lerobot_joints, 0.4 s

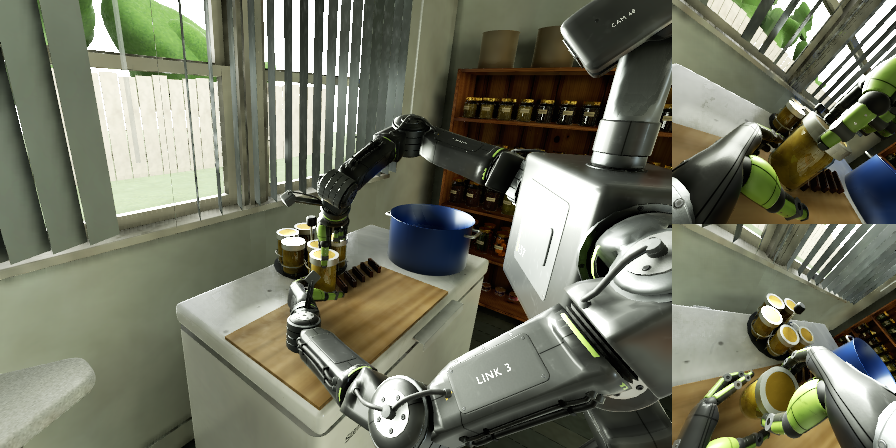R joints 106 33 -115 104 77 -100 142, 485 -227 153, 0 1 -100, 28 -96 -1, 65, tips 20 7 125, 23 88 126, 5 87 126, -10 43 56, -22 41 51. L joints 43 1 -62 58 122 -28 -6, 488 -217 67, -40 -89 -21, -91 41 -1, 93, tips 15 7 124, 21 -101 126, 4 -101 125, -12 -100 122, -27 -96 106. Torso joints 464. Base. Camera 309 562 527, 18 -92 -34, -98 -20 4
{"right_j1.pos": 106.3, "right_j2.pos": 33.0, "right_j3.pos": -115.3, "right_j4.pos": 103.8, "right_j5.pos": 76.9, "right_j6.pos": -100.3, "right_j7.pos": 141.8, "right_grip.pos": 68, "right_thumb_x.pos": 20.0, "right_thumb_y.pos": 7.2, "right_thumb_z.pos": 124.6, "right_index_x.pos": 23.0, "right_index_y.pos": 88.0, "right_index_z.pos": 125.6, "right_middle_x.pos": 4.9, "right_middle_y.pos": 86.7, "right_middle_z.pos": 125.6, "right_ring_x.pos": -10.0, "right_ring_y.pos": 43.2, "right_ring_z.pos": 55.8, "right_little_x.pos": -21.7, "right_little_y.pos": 41.5, "right_little_z.pos": 50.8, "left_j1.pos": 43.4, "left_j2.pos": 1.3, "left_j3.pos": -61.9, "left_j4.pos": 57.7, "left_j5.pos": 122.4, "left_j6.pos": -28.5, "left_j7.pos": -6.5, "left_grip.pos": 97, "left_thumb_x.pos": 15.0, "left_thumb_y.pos": 7.0, "left_thumb_z.pos": 124.2, "left_index_x.pos": 21.0, "left_index_y.pos": -101.4, "left_index_z.pos": 125.6, "left_middle_x.pos": 3.9, "left_middle_y.pos": -100.7, "left_middle_z.pos": 125.4, "left_ring_x.pos": -12.5, "left_ring_y.pos": -100.1, "left_ring_z.pos": 121.5, "left_little_x.pos": -26.9, "left_little_y.pos": -96.0, "left_little_z.pos": 106.5, "t1.pos": 464.3, "forward.pos": 0.0, "left.pos": 0.0, "turn_left.pos": 0.0}

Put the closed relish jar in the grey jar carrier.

{"right_j1.pos": 122.0, "right_j2.pos": 33.7, "right_j3.pos": -116.6, "right_j4.pos": 100.4, "right_j5.pos": 88.7, "right_j6.pos": -104.7, "right_j7.pos": 133.7, "right_grip.pos": 52, "right_thumb_x.pos": 17.8, "right_thumb_y.pos": 41.6, "right_thumb_z.pos": 118.6, "right_index_x.pos": 22.1, "right_index_y.pos": 69.7, "right_index_z.pos": 124.6, "right_middle_x.pos": 5.9, "right_middle_y.pos": 70.6, "right_middle_z.pos": 122.6, "right_ring_x.pos": -10.4, "right_ring_y.pos": 42.6, "right_ring_z.pos": 55.9, "right_little_x.pos": -21.3, "right_little_y.pos": 41.5, "right_little_z.pos": 50.7, "left_j1.pos": 43.7, "left_j2.pos": 2.7, "left_j3.pos": -61.4, "left_j4.pos": 58.4, "left_j5.pos": 122.6, "left_j6.pos": -29.4, "left_j7.pos": -6.2, "left_grip.pos": 93, "left_thumb_x.pos": 15.0, "left_thumb_y.pos": 6.4, "left_thumb_z.pos": 124.2, "left_index_x.pos": 21.1, "left_index_y.pos": -101.9, "left_index_z.pos": 124.8, "left_middle_x.pos": 4.0, "left_middle_y.pos": -100.5, "left_middle_z.pos": 125.5, "left_ring_x.pos": -12.4, "left_ring_y.pos": -100.6, "left_ring_z.pos": 121.0, "left_little_x.pos": -27.7, "left_little_y.pos": -99.6, "left_little_z.pos": 104.5, "t1.pos": 463.9, "forward.pos": 0.0, "left.pos": -0.1, "turn_left.pos": 0.0}
